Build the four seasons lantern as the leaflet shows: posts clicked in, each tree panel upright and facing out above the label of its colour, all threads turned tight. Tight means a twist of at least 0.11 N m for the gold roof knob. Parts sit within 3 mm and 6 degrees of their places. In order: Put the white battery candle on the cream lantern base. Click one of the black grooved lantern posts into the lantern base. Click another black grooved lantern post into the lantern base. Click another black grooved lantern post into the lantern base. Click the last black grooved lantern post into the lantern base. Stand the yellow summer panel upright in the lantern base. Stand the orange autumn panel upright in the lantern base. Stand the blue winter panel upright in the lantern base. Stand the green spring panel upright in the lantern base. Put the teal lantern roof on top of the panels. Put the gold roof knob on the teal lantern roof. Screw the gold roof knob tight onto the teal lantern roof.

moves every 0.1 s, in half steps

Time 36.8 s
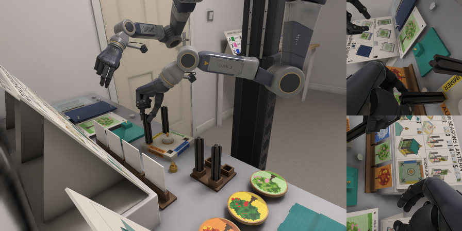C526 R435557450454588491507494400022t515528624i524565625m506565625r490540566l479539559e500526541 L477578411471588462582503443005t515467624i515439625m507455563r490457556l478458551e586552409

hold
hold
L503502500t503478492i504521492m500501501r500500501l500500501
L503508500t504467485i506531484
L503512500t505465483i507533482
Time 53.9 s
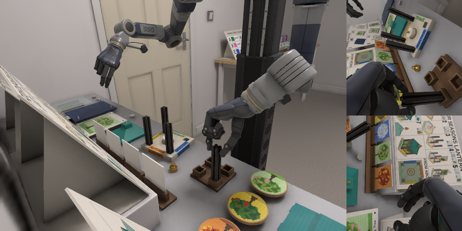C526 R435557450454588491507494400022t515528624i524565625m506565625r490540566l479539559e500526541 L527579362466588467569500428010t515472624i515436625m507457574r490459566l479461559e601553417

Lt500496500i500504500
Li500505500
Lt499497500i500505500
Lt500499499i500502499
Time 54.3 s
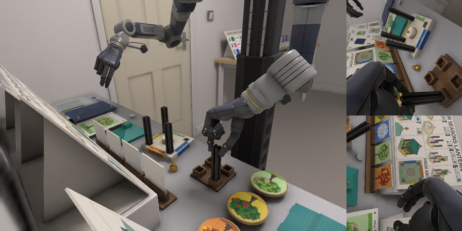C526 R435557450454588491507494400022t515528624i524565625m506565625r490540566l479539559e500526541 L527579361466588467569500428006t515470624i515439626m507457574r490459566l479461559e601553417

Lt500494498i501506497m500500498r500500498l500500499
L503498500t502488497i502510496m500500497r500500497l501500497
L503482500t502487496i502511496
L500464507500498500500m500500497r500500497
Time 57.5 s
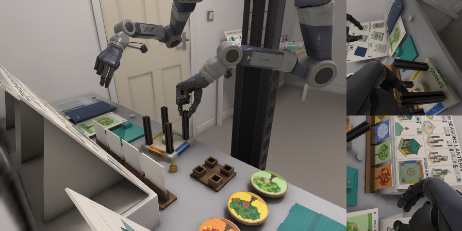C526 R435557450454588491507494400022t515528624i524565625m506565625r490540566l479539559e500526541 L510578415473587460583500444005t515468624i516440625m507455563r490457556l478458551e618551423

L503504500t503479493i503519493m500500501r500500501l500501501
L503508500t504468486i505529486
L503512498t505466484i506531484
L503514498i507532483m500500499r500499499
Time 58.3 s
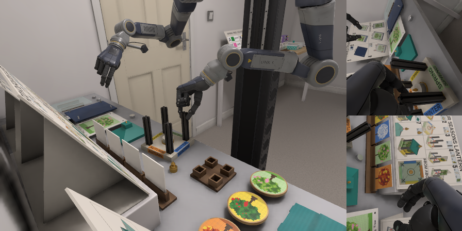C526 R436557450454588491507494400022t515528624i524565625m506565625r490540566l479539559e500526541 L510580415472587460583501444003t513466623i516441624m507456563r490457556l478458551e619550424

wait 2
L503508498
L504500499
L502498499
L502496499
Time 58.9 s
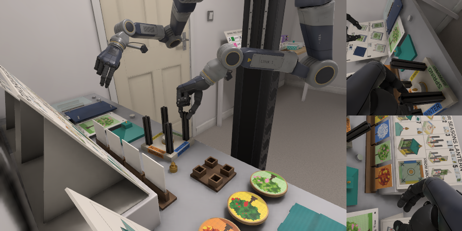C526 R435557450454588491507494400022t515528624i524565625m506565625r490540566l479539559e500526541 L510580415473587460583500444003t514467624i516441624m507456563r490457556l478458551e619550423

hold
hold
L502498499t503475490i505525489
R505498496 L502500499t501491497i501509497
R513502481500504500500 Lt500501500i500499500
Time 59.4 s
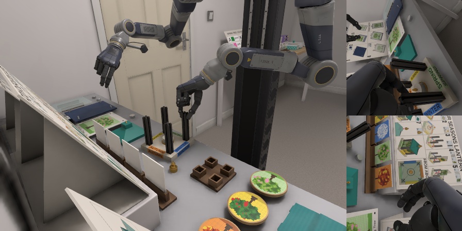C526 R436557449454588492507494400022t515528624i524565625m506565625r490540566l479539559e500526540 L510580415473587460583500444005t514468624i516441625m507456563r490457556l478458551e619550423

R524504461502510499500 L502496499t500502500i500498500
R537506439502516499500 L502480499t500502500i500497500
R548508419500520500500 L505458496500498500500t500503500i500496500
R553508410500522500500 L515436487501492502500t500507500i499492500m500500504r500502503l501502503
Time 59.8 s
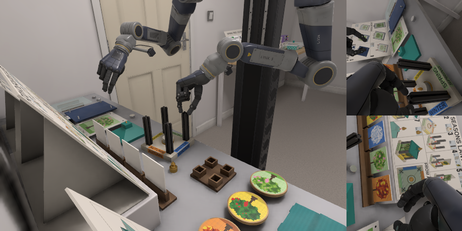C526 R444559435454589498494494400022t515528624i524565625m506565625r490540566l479539559e498534531 L510573414473587459584500445010t514471624i516437625m507456563r490457556l478458551e618551423

R555508409503524500500 L528428470502486503500t501506500i500494500m500501504r500501503l501503505
R553508410503524500500 L547446449501482502500t501503500i500496500m499502508r500502506l500501503
R551508414500522500500 L561470431503482500500m499501507r500501503l500501505
R537508442500516500500e524532424 L568484424504484502500m499500506
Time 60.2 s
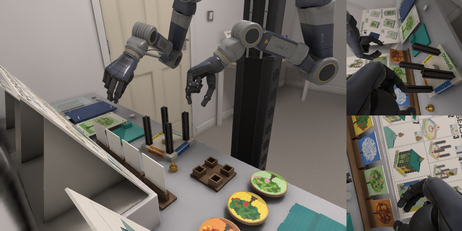C526 R455562416455589506477496403022t515528624i524565625m506565625r490540566l479539559e498546509 L521563401477588458590503456016t515476624i516431625m506457571r490459561l478461556e621549427

R516502478e523518464 L565490429501486502500m500500502r500500502l501501504
R504500499e509504491 L540494459m500499502l501500502
L512498489r500500502
L500500500500498500500r500500502
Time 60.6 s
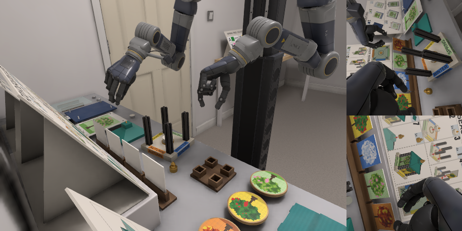C526 R455562415455589507475496403022t515528624i524565625m506565625r490540566l479539559e501548504 L528562394478588457592504461017t515476624i516431625m506457573r490459563l479461559e625546433

Lr500500502
Lm500500501
R506498501 L504500499r500501501
R514498505 L516498488500498500500r500501501
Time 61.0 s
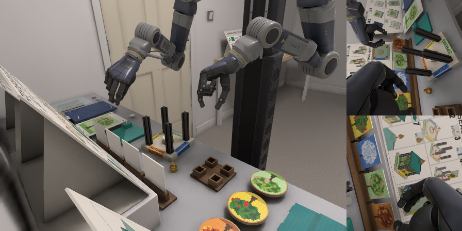C526 R456562415455589507476496403022t515528624i524565625m506565625r490540566l479539559e501548504 L528562393479588458592504461017t515476624i516431625m506457574r490460565l479461559e625546433

R524500510 L527496473500494500500
R533502511e543512501 L542494455501490502500
R538500512e547512501 L554492439501488502500
R543500511 L561492431501488502500
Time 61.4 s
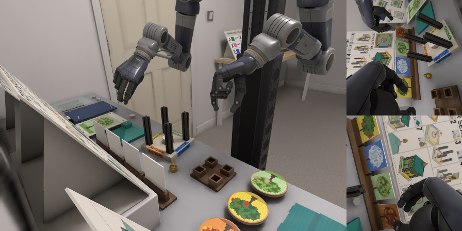C526 R463562417455589507476495403022t515528624i524565625m506565625r490540566l479539559e509550505 L538561382481588457595505469017t515475624i516431625m506457574r490460566l479461559e626545437

R546500506501502502500 L563490430500486503500
R547502493502506499500 L563490430500486503500
R545502477502510499500e543516457 L561492431501486502500
R536500454500512500500e586524418 L560492430501486502500
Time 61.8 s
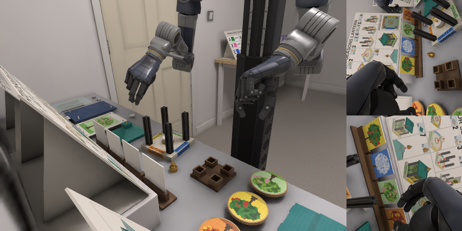C526 R472562414455589510471496405022t515528624i524565625m506565625r490540566l479539559e513551503 L551559366484588455597507479017t515475624i516431625m506457574r490460566l479461559e620546440

R526496440500514500500 L558492434501486502500
R520496436502516499500 L546494447500490500500
R520498436502516499500 L533496464500492500500
R519498437502516499500 L517498483
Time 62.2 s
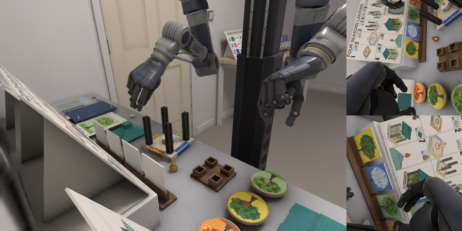C526 R477562399458589516459498409022t515528624i524565625m506565625r490540566l479539559e537552479 L560558355486588455599508486017t515476624i516431625m506457574r490460566l479461559e612550435

R519496437500516500500
R519496437500516500500
R519496437500516500500e539464430
R518496436500516500500e531460433
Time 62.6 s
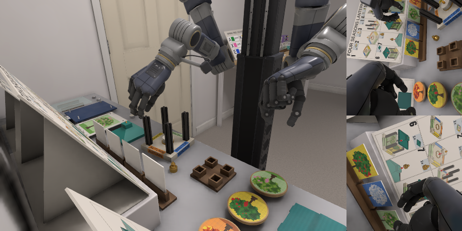C526 R481562385461589522448499415022t515528624i524565625m506565625r490540566l479539559e548544461 L560558355486588455599508486017t515476624i516431625m506457574r490460566l479461559e612550435

R518496436500516500500e522462438
R517496438499516498500e513462439
R519496437499514498500e508460443
R519496437500514500500
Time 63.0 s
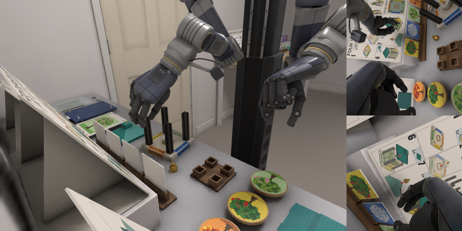C526 R485561370465590527438500422022t515528624i524565625m506565625r490540566l479539559e551535446 L560558355486588455599508486017t515476624i516431625m506457574r490460566l479461559e612550435

R517498438500516500500
R517502438500516500500
R517508441499514498500
R512528455499512498500
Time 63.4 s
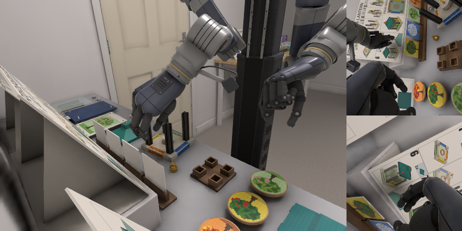C526 R488562356469590532429500430022t515528624i524565625m506565625r490540566l479539559e548526434 L560558355486588455599508486017t515476624i516431625m506457574r490460566l479461559e612549435

R508546470500508500500
R505548486
R503542498497500500500
R501526504
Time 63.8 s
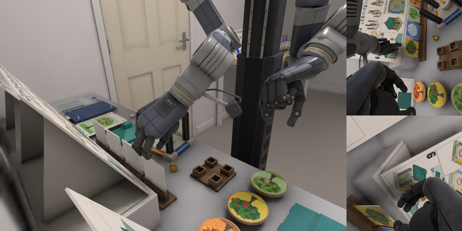C526 R489573353470590532427500431022t515528624i524565625m506565625r490540566l479539559e544524431 L560558355486588455599508486017t515476624i516431625m506457574r490460566l479461559e612549435

R500506503
hold
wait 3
R498498504
R497498507 L499498506
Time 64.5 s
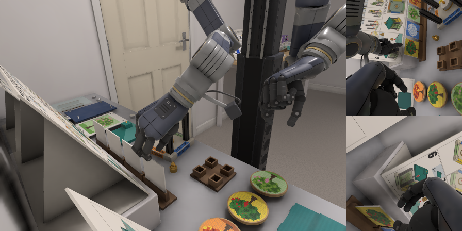C526 R489573353470590532427500431022t515528624i524565625m506565625r490540566l479539559e543525431 L560558355486588455599508486017t515476624i516431625m506457574r490460566l479461559e612549435

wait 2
L500498503
hold
Lt500501501i499498501
Lt500508502i500491502m500498507
Lt500520502i502482502m499489531
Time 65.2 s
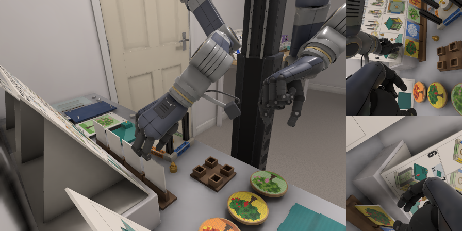C526 R489573354470590532427500431022t515528624i524565625m506565625r490540566l479539559e543525432 L560558355486588455599508486024t515480625i515425627m506456579r490460566l479461559e612549435

Lt500529500i505473500m498460548
Lt500529497i505473497m500442541
Li506482497m501454519
Lm502472503
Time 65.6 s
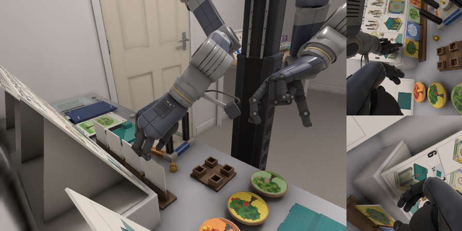C526 R489573354470590532427500431022t515528624i524565625m506565625r490540566l479539559e543525432 L560558355486588455599508486096t515511623i522395624m506402626r490460566l479461559e612549435

Lm501489499
Li501500500
hold
R500506503t500501500m500499500 Lm500499500
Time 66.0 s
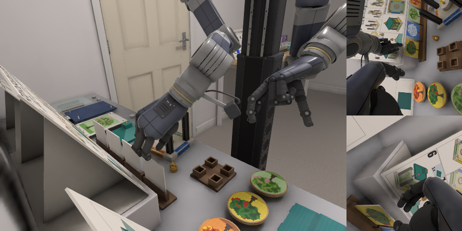C526 R489573354470590532427500431022t515528624i524565625m506565625r490540566l479539559e543525432 L560558355486588455599508486096t515512623i524394624m506394625r490460566l479461559e612549435

R499518506t500506499i500497500m500496499r500500499l500500499
R499528508t500501500i500499500m500499499r499500500l501500500
R497534507t501507498i499497499m500496498r500500498l500500499
R496532508t500499500i500499500m500500501r500500501l500500501
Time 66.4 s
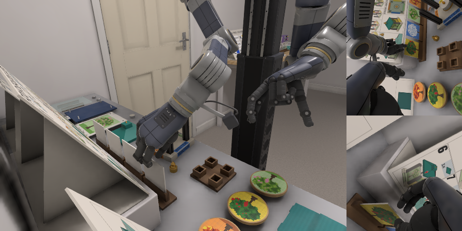C526 R488580355470590532427500431015t515533623i523563625m506562624r490540565l479539559e542527433 L560558355486588455599508486096t515513623i524394624m506393625r490460566l479461559e612549435

R496526508t500505499i500497500m500497500r500501499l500500499
R496518505t501510498i500495499m499495499r500500497l501500497
Rt500498501i500501500m500502500r500500501l500500501
Rr500500502
